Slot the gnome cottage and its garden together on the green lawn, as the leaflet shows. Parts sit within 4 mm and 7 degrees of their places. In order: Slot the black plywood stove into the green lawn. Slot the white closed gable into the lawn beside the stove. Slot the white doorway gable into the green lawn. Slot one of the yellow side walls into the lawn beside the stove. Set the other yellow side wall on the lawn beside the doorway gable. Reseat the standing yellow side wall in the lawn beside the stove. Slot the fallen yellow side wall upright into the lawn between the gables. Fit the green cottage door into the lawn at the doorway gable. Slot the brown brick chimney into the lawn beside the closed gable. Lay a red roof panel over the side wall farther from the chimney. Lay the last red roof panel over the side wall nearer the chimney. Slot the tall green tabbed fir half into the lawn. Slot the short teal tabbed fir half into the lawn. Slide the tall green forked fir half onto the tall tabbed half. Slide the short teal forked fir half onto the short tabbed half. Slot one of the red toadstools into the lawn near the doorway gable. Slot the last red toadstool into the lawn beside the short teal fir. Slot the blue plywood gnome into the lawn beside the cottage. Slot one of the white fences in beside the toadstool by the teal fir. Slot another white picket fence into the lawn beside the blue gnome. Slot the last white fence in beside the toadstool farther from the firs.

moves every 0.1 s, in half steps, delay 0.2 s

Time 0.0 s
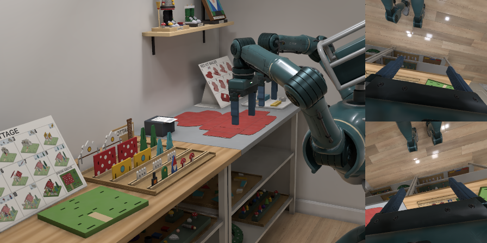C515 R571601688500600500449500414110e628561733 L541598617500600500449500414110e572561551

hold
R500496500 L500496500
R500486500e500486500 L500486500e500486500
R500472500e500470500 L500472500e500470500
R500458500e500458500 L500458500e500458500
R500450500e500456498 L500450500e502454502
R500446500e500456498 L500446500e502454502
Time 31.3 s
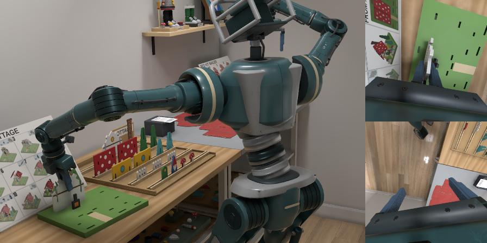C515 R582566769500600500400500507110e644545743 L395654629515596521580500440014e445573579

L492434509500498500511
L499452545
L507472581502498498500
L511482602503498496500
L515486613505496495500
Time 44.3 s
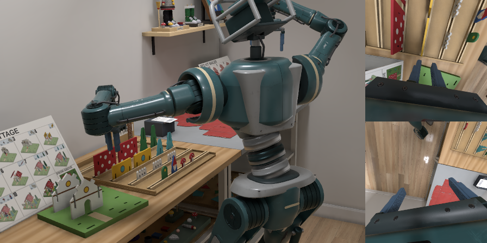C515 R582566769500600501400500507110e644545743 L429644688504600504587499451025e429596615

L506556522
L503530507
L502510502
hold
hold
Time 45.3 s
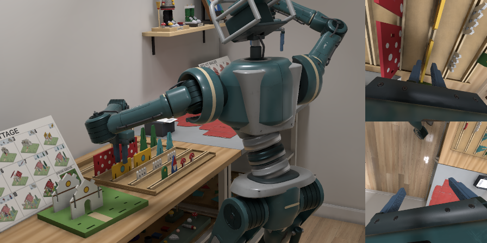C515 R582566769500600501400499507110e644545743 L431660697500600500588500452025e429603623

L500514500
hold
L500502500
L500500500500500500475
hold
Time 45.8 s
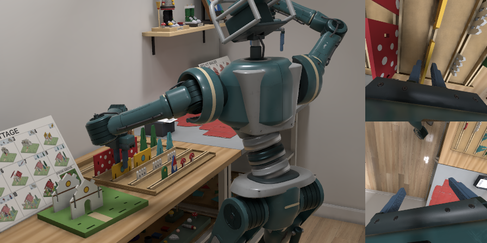C515 R582566769500600501400499507110e644545743 L431664697500600500588500452025e430605623

hold
hold
hold
hold
L500496500
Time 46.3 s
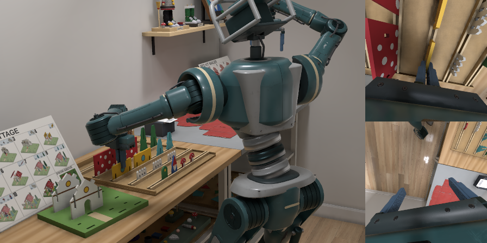C515 R582566769500600501400499507110e644545743 L431664697500600500588500452005e430605623

L500476500
L497452493
L488432475500492500500
L482428456500482500500
L476430444500470500500
L477436441498466500500
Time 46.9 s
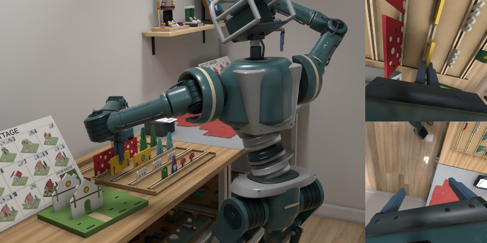C515 R582566769500600500400499507110e644545743 L429651692500600500590500457005e429599618

L475440440498462500500
L473444438498462500500
L474452436500462500500
L472452433500462500500
L471456431500462500500
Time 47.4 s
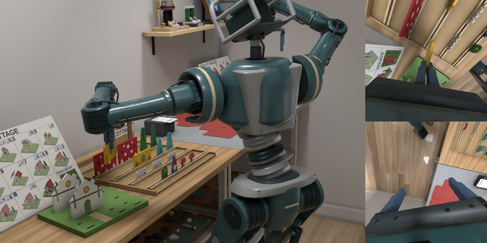C515 R582566769500600500400499507110e644545743 L423636677500600500599500489005e431588603

L469460429500462500500
L469468427500462498500
L470472425498462500500
L468478423498462500500
L468484423500464500500
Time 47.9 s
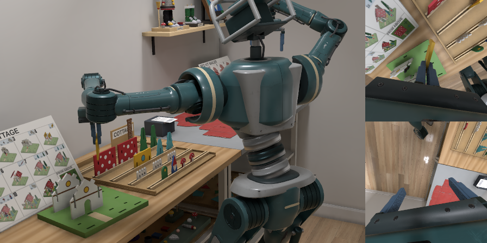C515 R582566769500600500400499507110e644545743 L415626658500600500597500524005e439575587

L467490420500464500500e541466457
L467498420500462500500e540474461
L466506422500462500500
L467514420498462500500
L468520423498462500500
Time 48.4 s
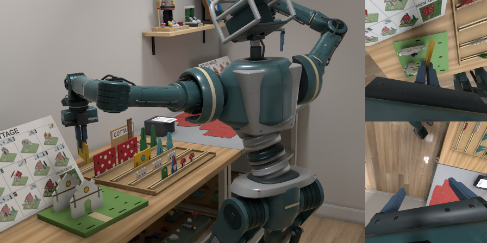C515 R582566769500600500400499507110e644545743 L407624637500600501584499555005e450567576

L470526425500464502500
L470536425500468502500
L471546427500472500500
L477548449500482500500
L487544471
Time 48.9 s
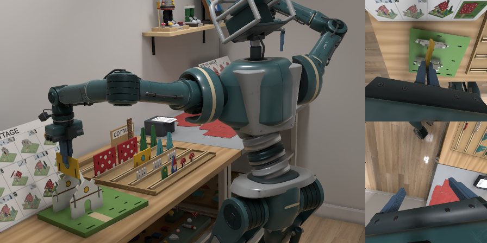C515 R583566769499600501400499507110e644545743 L399632617500600501563499578005e456562572

L496528491
hold
L500500500
Le498510498
hold
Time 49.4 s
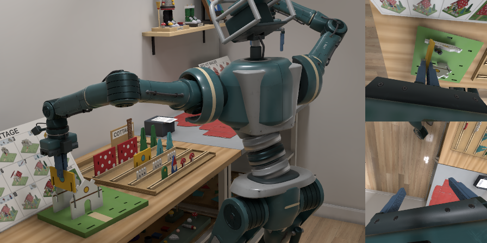C515 R582566769499600501400499507110e644545743 L397638613500600501560500580005e456563572

hold
L502510500500498500500
L504518503
L504532503
L502538500
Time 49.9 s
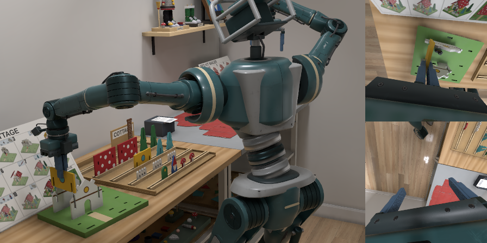C515 R582566769500600501400499507110e644545743 L397640613500600501560500580005e455564572

L500542500
L498538500
L500532500
L500526498
L502526500
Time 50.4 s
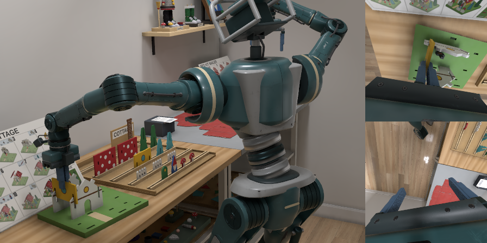C515 R582566769500600500400499507110e644545743 L397649614500600501560500580005e453565573

L500524500
L500514500
hold
hold
L500512500
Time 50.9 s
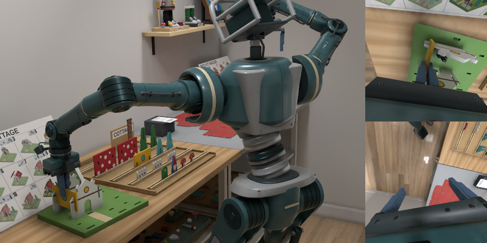C515 R582566769500600501400499507110e644545743 L397655613500600500560500580005e452566574

L500526500
L500530500
L500526500
L500518500
L500512500500500500510
L500504500500500500509
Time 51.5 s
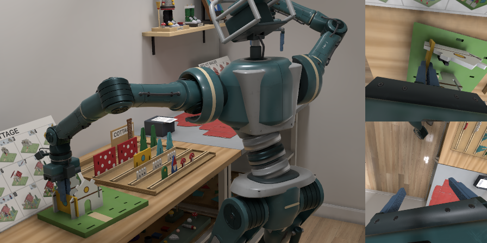C515 R582566769500600501400499507110e644545743 L397660613500600500560500580005e450568576

hold
hold
L500494500
L500472502
L501448504
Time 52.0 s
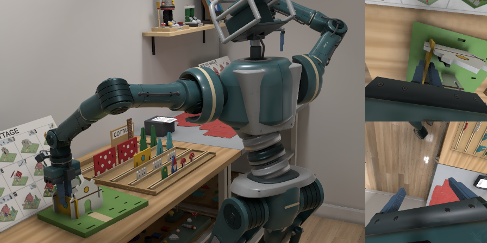C515 R582566769500600501400499507110e644545743 L397661613500600500560500580014e449568576

L513446515
L529458530500504500511e514494489
L549472552500514500500
L564478571500524500500
L570484581498532498500
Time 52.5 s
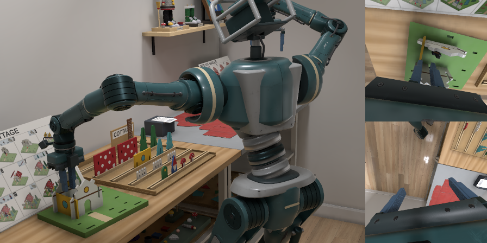C515 R582566769500600501400500507110e644545743 L403650619499600501563500578025e453565573

L569488583500538498500
L566494582500538498500
L563494584500538500500
L562496589500538500500
L558496589500538500500
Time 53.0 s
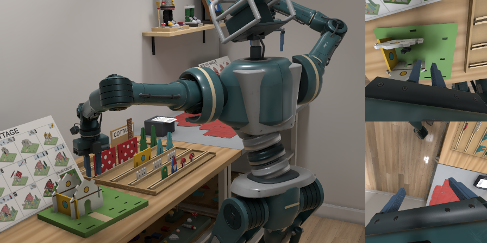C515 R582566769500600501400500507110e644545743 L418647639500600500582500557025e450566575

L555498592500538498500
L549498593500536498500
L547500595502536498500
L542500596502538500500
L540502599500540500500
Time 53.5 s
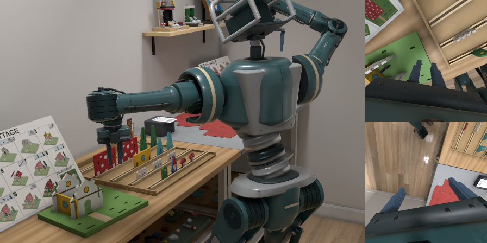C515 R582566769500600501400500507110e644545743 L434646665501600500597500523025e436581592

L535502601500538500500e466556603
L533504602500536500500e475550609
L529504601502536500500
L525508601500538500500
L521508604502538500500
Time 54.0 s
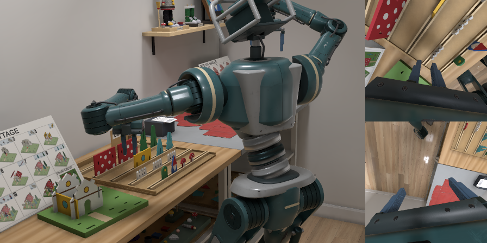C515 R582566769500600501400500507110e644545743 L443647691501600499599499488025e428596619

L520510606502538500500
L516512605502536500500
L513518600500530500500
L510522594500522500500
L506530564502512500500
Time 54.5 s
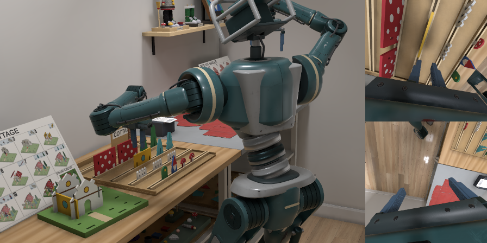C515 R582566769500600501400500507110e644545743 L447650719501600499590499457025e431603647

L503534535
L500524512
L499510504
L500500500500500500500
hold
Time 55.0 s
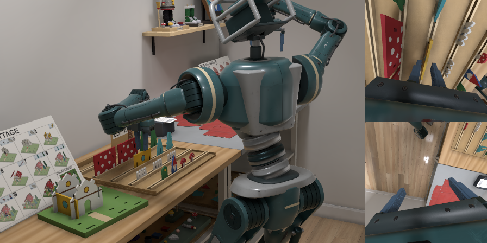C515 R582566769500600501400500507110e644545743 L448656728501600500588499453025e434605655

hold
L500516500
L500530500502502500500
L500534500
L498528500
L500520500
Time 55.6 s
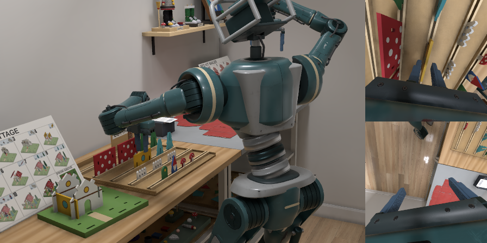C515 R582566769500600500400499507110e644545743 L448660728501600500587499452025e434607655

L500514500
hold
L500502500
hold
L500500500500500500475
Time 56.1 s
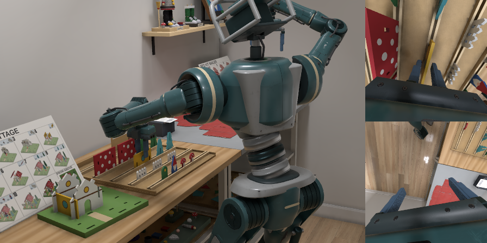C515 R582566769500600501400499507110e644545743 L448664728501600500588500452025e435608654

L500500500
hold
hold
hold
hold
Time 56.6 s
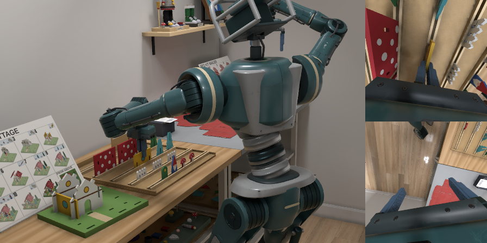C515 R582566769500600501400499507110e644545743 L448664728501600500588500452005e435608655

L500488498
L498466498
L493448482500496500500
L482446456500488500500
L474454434500478500500
L470462425500468500500
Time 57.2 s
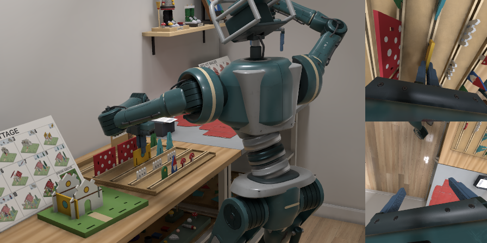C515 R583566769499600500400499507110e644545743 L447657725500600500588500453005e432605650

L470470423498464500500
L469472421498462500500
L469474421498462500500
L471476421500462500500
L471478421500462498500
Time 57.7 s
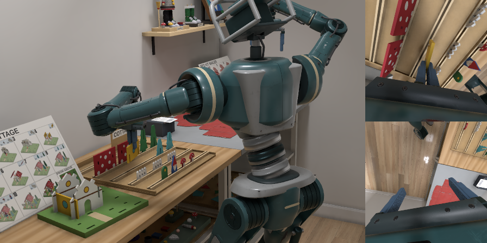C515 R582566769499600500400499507110e644545743 L440647706500600500598500481005e428599630

L469478421500460500500
L469478421498460500500
L469480421498462500500
L469480421500462500500
L469482421500462500500
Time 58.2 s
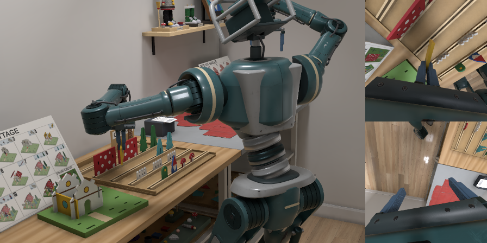C515 R582566769499600500400499507110e644545743 L432642685500600500599500517005e429590608

L469484421500462498500
L469484419500462498500
L469484419498462500500
L469486419498462500500
L467488418500462500500
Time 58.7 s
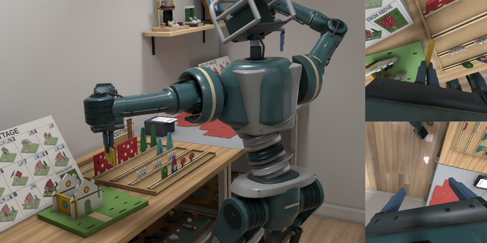C515 R582566769500600500400499507110e644545743 L424637664500600501587499549005e438578588

L467490418500462500500e547464446
L467494416500464500500
L465500416500468500500
L470512425498476500500
L481524451
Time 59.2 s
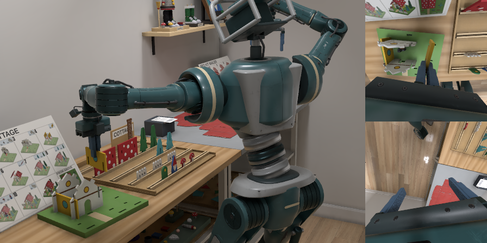C515 R582566769500600501400499507110e644545743 L416634642500600501566499575005e450568575

L492526476
L496516491500500502500
hold
hold
hold
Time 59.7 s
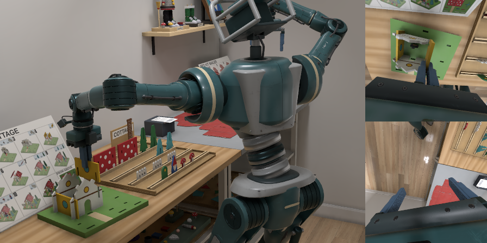C515 R582566769500600500400499507110e644545743 L412639633500600501560500580005e453566573

L500506500500498500500
L500516500
L500530500
L500540498
L500542500
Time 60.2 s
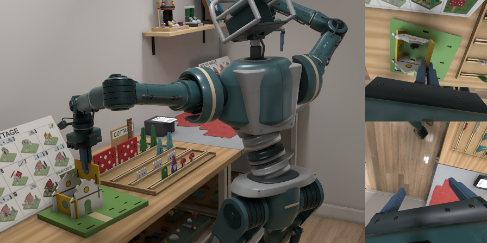C515 R582566769499600501400499507110e644545743 L412642633499600500559500581005e452566574

L500538500
L500532500
L502526500
L502524500
L500522500e496512501
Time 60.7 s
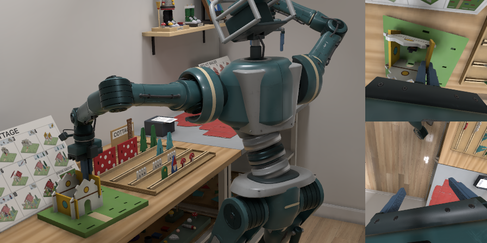C515 R583566769499600501400499507110e644545743 L412651633499600500559500580005e450567576

L502520498
L505518497500500498500
hold
hold
L505498495
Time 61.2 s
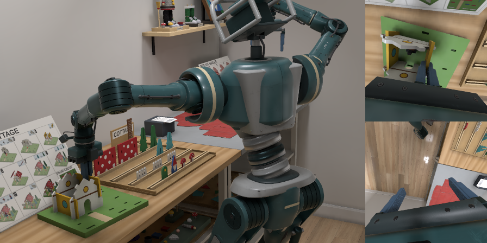C515 R583566769499600500400499507110e644545743 L412652634499600501559500580005e449568576

L505480495
L505458497
L504442501
L502440500
L498452500
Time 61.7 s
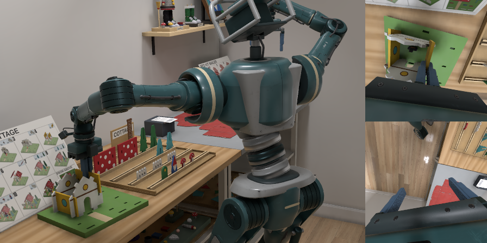C515 R582566769500600501400499507110e644545743 L413645633499600501559500581005e452567574

L500472500
hold
hold
hold
L496510499503500505500
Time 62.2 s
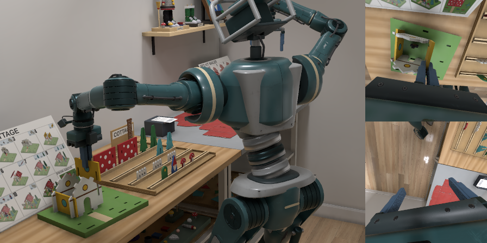C515 R582566769500600501400499507110e644545743 L413639633500600501559499580005e453566573

L496520497505500507500
L499532496
L500540498
L500548498
L496548499
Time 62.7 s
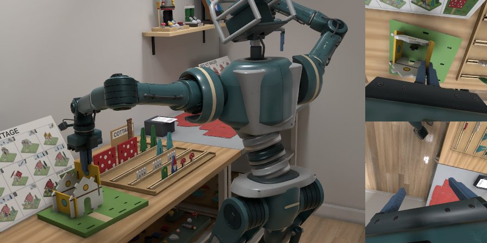C515 R583566769499600501400499507110e644545743 L412642633497600503559499581006e454565572

L498536500
L498530500502500502500
L498528500
L498526502
L500518502
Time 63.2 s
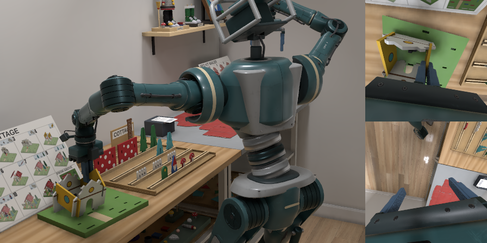C515 R583566769499600500400499507110e644545743 L412652633497600503559499580006e451567575

hold
hold
hold
L498516502
L498528502
L498534502e491514506
